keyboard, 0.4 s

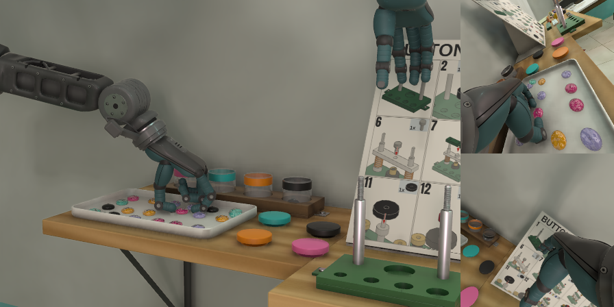R 229 61 958, 0 100 0, 49 0 87, 96, tips 15 -12 123, 21 106 124, 4 106 125, -13 107 122. L -80 312 1160, 0 100 0, -99 0 13, 13, tips 17 -27 106, 17 -67 107, 7 -44 74, -10 -41 66. Camera 312, 0 17 98, 100 0 0

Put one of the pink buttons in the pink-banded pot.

L> a1 f1 x7 thumb 0 -2 0 index 1 4 0
